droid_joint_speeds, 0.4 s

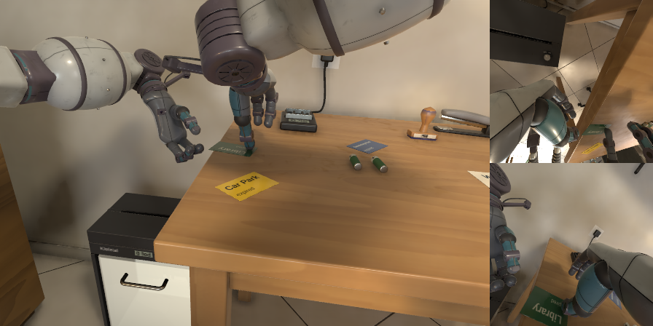R joints -43 143 57 118 25 -78 115, 790 -125 775, 35 -8 -93, 91 -23 36, 55, tips 19 20 153, 30 96 155, 6 96 154. L joints 98 15 -54 43 102 -108 73, 803 8 737, -71 -70 0, 0 0 100, 21, tips 21 -37 153, 30 -79 155, 6 -79 154. Torso joints 285. Camera 199 -176 953, 91 11 -40, 14 -99 5

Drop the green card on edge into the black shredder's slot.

[-0.19, 0.09, 0.22, -0.05, 0.00, -0.16, -0.08, 0.47, 0.003, -0.001, 0.000, 0.000, 0.000, 0.000, 0.000, 0.000, 0.000, 0.00, 0.00, -0.01, -0.01, 0.01, 0.01, -0.01, 0.82, 0.000, 0.000, 0.000, 0.000, 0.000, 0.000, 0.000, 0.000, 0.000, 0.006]
